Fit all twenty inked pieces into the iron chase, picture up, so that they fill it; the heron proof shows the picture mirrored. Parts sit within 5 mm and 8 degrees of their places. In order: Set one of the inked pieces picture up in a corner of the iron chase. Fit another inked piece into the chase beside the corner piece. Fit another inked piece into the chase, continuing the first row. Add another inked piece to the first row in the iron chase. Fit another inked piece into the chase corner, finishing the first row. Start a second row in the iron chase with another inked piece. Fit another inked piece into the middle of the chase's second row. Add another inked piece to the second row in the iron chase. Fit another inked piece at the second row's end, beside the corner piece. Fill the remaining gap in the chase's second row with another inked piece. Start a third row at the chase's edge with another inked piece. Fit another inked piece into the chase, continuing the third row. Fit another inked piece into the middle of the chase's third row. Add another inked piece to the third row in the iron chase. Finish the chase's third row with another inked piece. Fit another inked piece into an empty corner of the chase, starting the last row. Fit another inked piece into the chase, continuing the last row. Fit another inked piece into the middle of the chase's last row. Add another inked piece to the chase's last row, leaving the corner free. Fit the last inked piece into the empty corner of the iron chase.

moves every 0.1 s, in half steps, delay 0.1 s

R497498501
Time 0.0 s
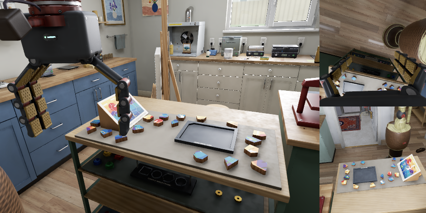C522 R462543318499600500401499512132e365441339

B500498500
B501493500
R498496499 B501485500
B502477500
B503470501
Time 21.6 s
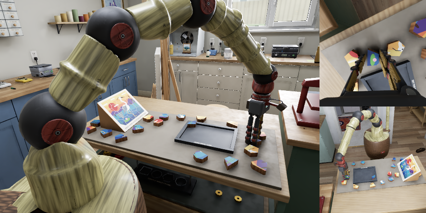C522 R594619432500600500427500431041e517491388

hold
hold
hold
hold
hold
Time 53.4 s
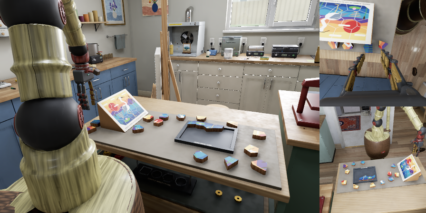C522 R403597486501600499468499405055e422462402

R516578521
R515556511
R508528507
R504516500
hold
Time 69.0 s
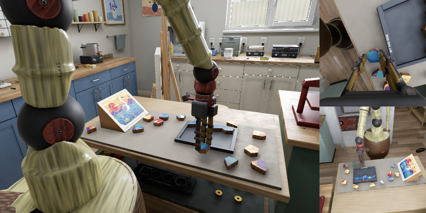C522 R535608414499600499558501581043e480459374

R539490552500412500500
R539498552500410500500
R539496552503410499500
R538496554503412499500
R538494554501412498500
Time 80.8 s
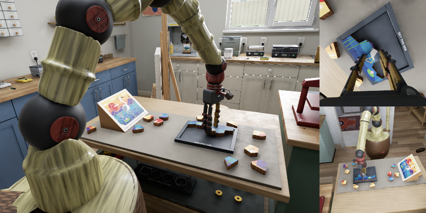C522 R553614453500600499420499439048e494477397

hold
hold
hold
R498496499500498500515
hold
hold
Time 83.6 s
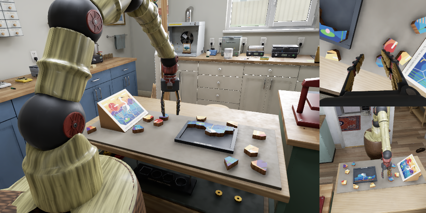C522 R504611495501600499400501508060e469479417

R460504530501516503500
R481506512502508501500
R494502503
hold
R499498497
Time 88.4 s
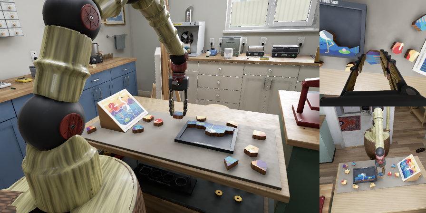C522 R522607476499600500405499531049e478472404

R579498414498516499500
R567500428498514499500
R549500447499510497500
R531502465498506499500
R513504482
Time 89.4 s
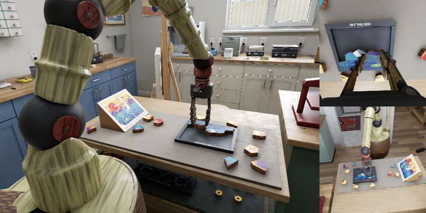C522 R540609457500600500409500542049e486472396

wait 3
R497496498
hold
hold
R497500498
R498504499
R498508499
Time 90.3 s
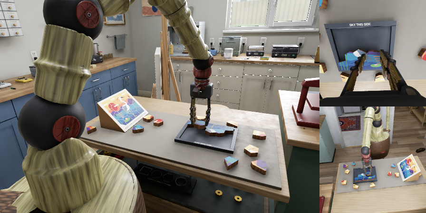C522 R540609457500600500409500542049e486472396

R498508499
R497508498
R501508498
R503508499
R503506499
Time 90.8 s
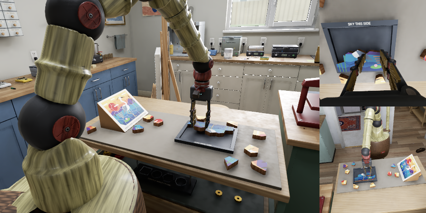C522 R541612457500600500409500542049e487474397

R501506498
R498506499
R498506499
R498502499
hold
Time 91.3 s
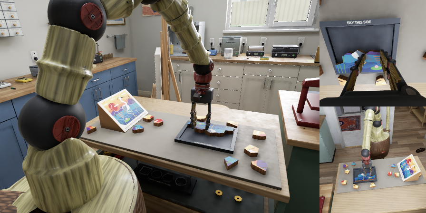C522 R541615457500600500409500542049e488475398

hold
hold
R497496498500500500515
hold
hold
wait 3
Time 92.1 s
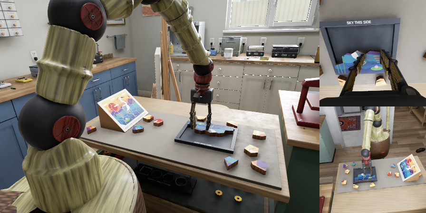C522 R541615457500600500409500542062e488475398

hold
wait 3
R498490499
R497484498
R484480500500498500500
R467480502
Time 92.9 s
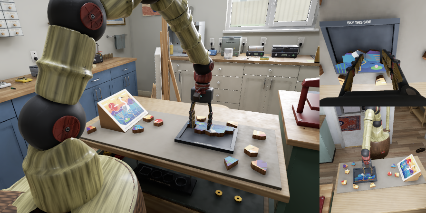C522 R541613457500600500409500542064e487474398

R440486507500494500500
R420492512500492500500
R397496515500490500500
R383496519500490500500
R374498518500490500500
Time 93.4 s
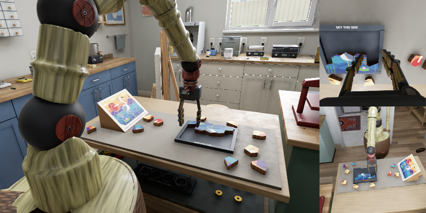C522 R522611460500600499407500536064e476469398

R374498518500490500500
R375496516502488501500
R375496516501488503500
R374496518501488503500
R379498518499490502500
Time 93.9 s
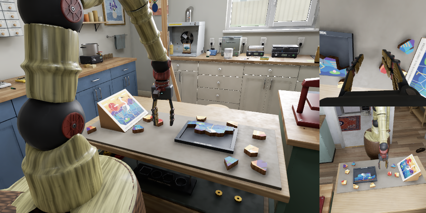C522 R491611465501600499404501528064e460465399

R389500517499490502500
R404502514501492503500
R431502511501494503500
R458504506501496503500
R480504502
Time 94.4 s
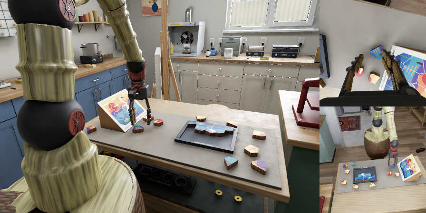C522 R468612469501600499402501521064e450464401

R494504499
hold
hold
hold
hold
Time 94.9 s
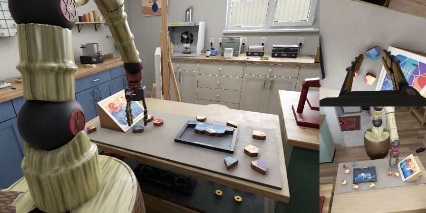C522 R466613469500600499402500520064e450465401

hold
R503498499
R504498498
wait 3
R501506498
R501514498
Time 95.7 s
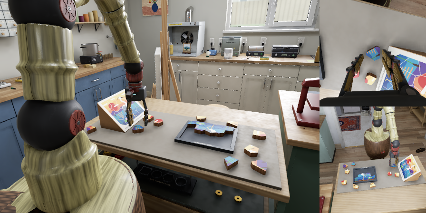C522 R466613469500600499402500520064e451465402

R501518498
R501516498
R501510498
R501504498
hold
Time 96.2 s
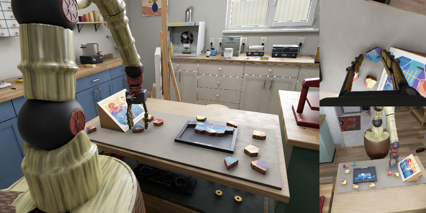C522 R466618469500600499402500520064e451467404

R501498498500498500478
hold
hold
Re500496512
hold
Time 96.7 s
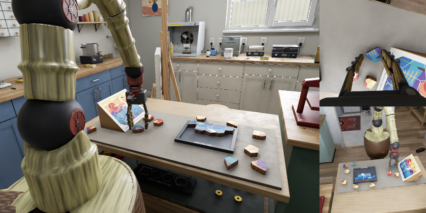C522 R466618469500600499402500519063e451467404

hold
hold
hold
hold
hold
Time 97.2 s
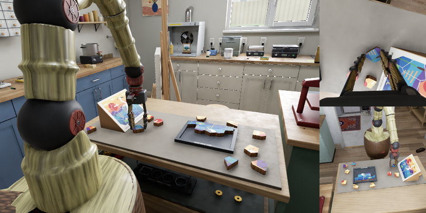C522 R466618470500600499402500519051e451467404

hold
hold
R505488496
R514474496500496500500
R537458496500486500500
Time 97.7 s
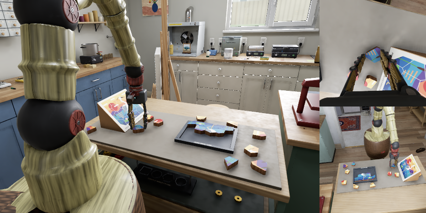C522 R467616469500600499402500519051e452466403

R561450494500476500500
R595452492500464500500
R617464489500456500500
R636480488501448498500
R642492489501446498500
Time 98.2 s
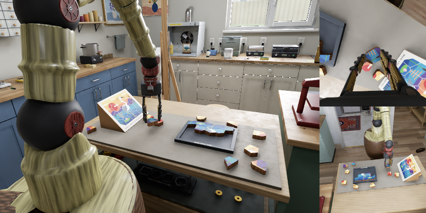C522 R487607468499600500400499491051e458463399

R643498487499444497500
R639498487499446497500
R626498489499450497500
R607500490501458498500
R578502492502468497500
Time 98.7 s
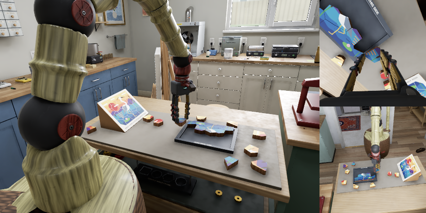C522 R524607465498600499416498445051e478469399

R550504494500480496500
R523504497499490497500
hold
hold
R498498499501500498500
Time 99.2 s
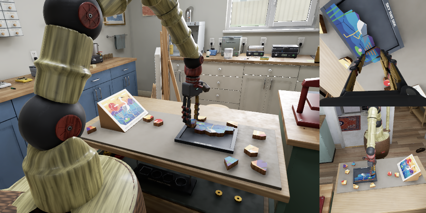C522 R531608464499600499422499438051e482471400

hold
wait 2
R497496498
hold
R495496497
R494496499
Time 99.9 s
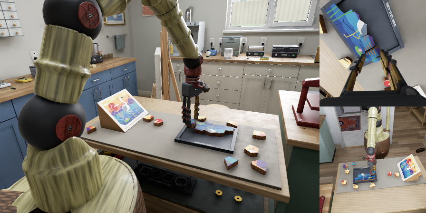C522 R531609464500600500422500438051e481471400

hold
hold
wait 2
R497502498
R497506498
R498510499
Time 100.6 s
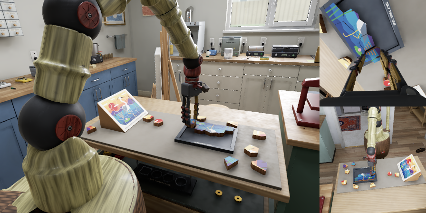C522 R531609464500600500422500438051e481471400

R500508500
R500508500
R503506499
R504504500
R505504499
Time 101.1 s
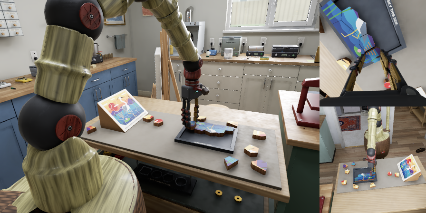C522 R531612465500600500422500438051e483474401

R501504498
R499504497
R497504498
R497504498
hold
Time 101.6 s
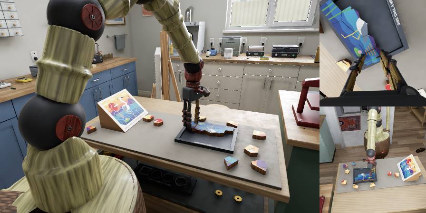C522 R532614465500600500422500438051e483475402

hold
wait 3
R500496500
hold
hold
hold
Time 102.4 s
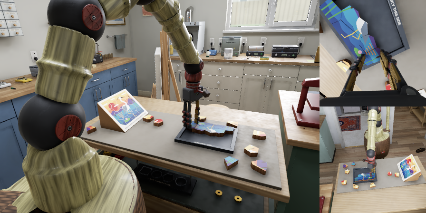C522 R532615465500600500422500438051e484475402

R498496496
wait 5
R498496499500500500515
hold
hold
hold
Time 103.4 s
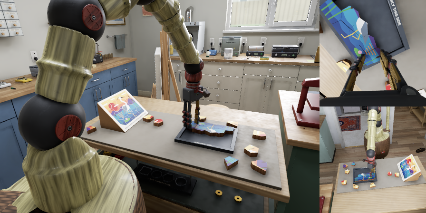C522 R532615465500600500422500438051e484475402

hold
hold
hold
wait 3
R498490496500500500494
R499484495
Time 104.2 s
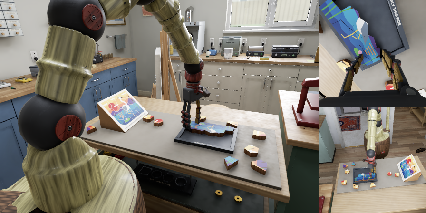C522 R532615465500600500422500438066e484475402

R504478484500504500500
R510480467500510500500
R523486439500518500500
R532492415500526500500
R542496390500534500500
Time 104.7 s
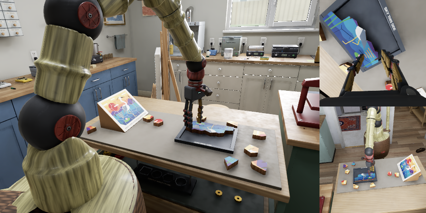C522 R535611459500600500418500443060e484472398

R547496377500538500500
R549498369500540500500
R551496370498540499500
R551498370498540499500
R552498373498540499500
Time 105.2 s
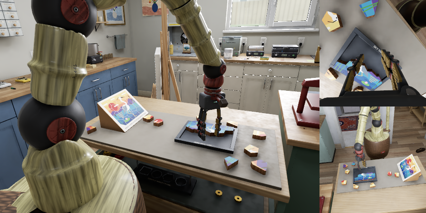C522 R548611426499600501403499475060e490466379

R546500383498536499500
R538500397497532501500
R528504426498524499500
R518504453498516499500
R507506476
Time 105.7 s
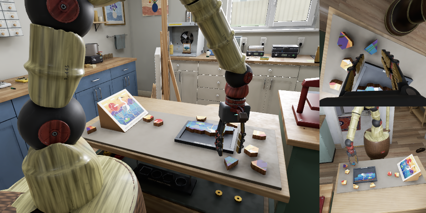C522 R558612402499600501400499501060e494465370

R500504491
R499502497498500499500
hold
hold
hold
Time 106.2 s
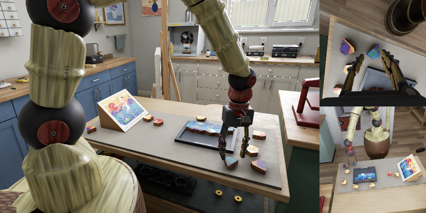C522 R559614399499600500400499504060e495466369

R498504499
R498512499
R497518498
R498516499
R498510499
R498504499
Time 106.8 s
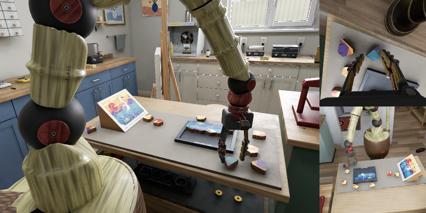C522 R559618399499600500400499504060e497468370

hold
hold
R498496499500500500479
hold
hold
hold
